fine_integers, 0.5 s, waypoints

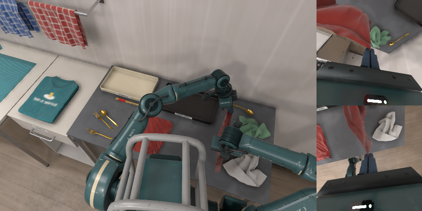R 324 -164 292, 18 -9 -98, -1 -100 9, 2. L 541 -159 292, 1 -44 -90, 99 16 -7, 2. Base. Camera -58 -36 1122, 52 21 -83, 33 -94 -3
32433,-16439,29176,30398,-74,2734,175,54138,-15915,29226,17990,21426,-4935,169,0,0,0

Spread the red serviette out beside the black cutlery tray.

32293,-16659,28121,30393,-85,2733,12,54819,-16068,28175,17998,21424,-4936,17,2,0,0
